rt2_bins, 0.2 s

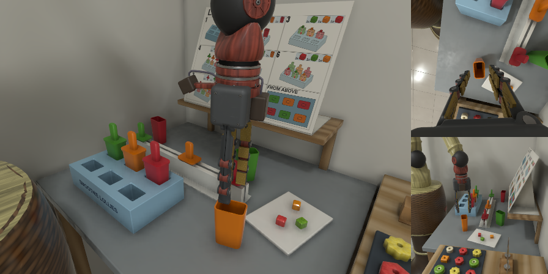R 396 -266 141, 0 1 -100, 97 23 1, 51. Camera 74 -431 394, 75 51 -42, 57 -82 1

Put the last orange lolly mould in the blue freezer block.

0 128 125 122 129 129 130 156
